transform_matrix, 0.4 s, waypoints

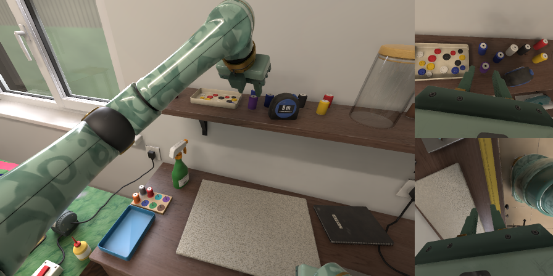R 316 -120 935, 24 1 -97, -97 -1 -24, 29. L 632 71 1297, 65 -17 -74, -25 -97 0, 40. Base. Head 18 34. Camera 125 27 1474, 79 26 -56, 31 -95 0
right matrix: 0.009 -0.971 0.240 0.316 -1.000 -0.006 0.013 -0.120 -0.012 -0.241 -0.971 0.935; gripper: 0.029
left matrix: 0.717 -0.249 0.651 0.632 -0.184 -0.969 -0.167 0.071 0.672 0.000 -0.740 1.297; gripper: 0.040
base: 0.000 0.000 0.000
head: 0.314 0.594

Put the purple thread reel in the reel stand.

right matrix: 0.009 -0.971 0.241 0.316 -1.000 -0.006 0.013 -0.119 -0.011 -0.241 -0.971 0.935
left matrix: 0.717 -0.257 0.648 0.658 -0.191 -0.966 -0.172 0.062 0.670 -0.001 -0.742 1.266
head: 0.314 0.596
